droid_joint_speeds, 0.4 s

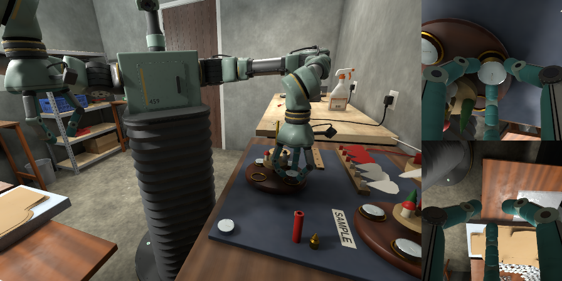R joints 118 60 -96 130 -107 118 -84, 350 -268 243, 0 0 -100, 41 -91 0, 31, tips 0 -23 146, 20 12 147, -20 12 146. L joints 94 55 -104 111 -121 95 35, 455 287 65, 0 1 -100, 99 13 0, 33, tips 0 26 146, 22 -12 147, -20 -12 147. Torso joints 340. Base. Camera 832 -74 352, -89 29 -35, 33 94 -6

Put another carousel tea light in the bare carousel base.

[0.00, 0.00, 0.00, 0.00, 0.00, 0.00, 0.00, 0.79, 0.000, 0.000, 0.000, 0.000, 0.000, 0.000, 0.000, 0.000, 0.000, -0.02, -0.01, -0.02, 0.02, -0.05, -0.01, 0.05, 0.87, 0.000, 0.000, 0.000, 0.000, 0.000, 0.000, 0.000, 0.000, 0.000, 0.000, 0.000, 0.000, 0.000]
